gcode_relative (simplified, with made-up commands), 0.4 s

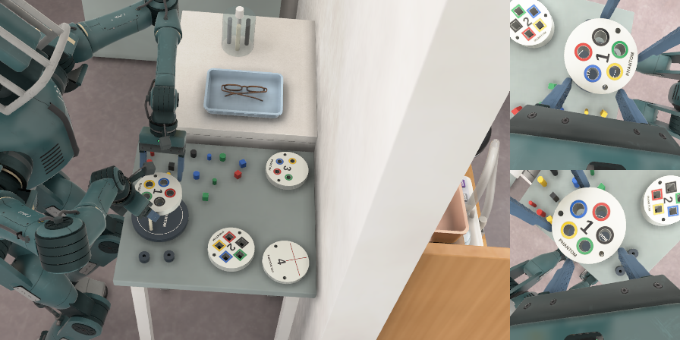R 321 -52 942, 22 34 -91, 85 -53 1, 81. L 350 54 942, 2 -41 -91, -100 -3 -1, 81. Base. Camera 616 -941 2347, -2 60 -80, 99 12 7

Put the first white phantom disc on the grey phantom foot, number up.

T1 G91 G1 X0.3 Y0.6 Z-7.0 A0.0 B0.0 C0.0 S80.0
T2 G91 G1 X-0.3 Y-0.6 Z-7.7 A0.0 B0.0 C0.0 S80.0
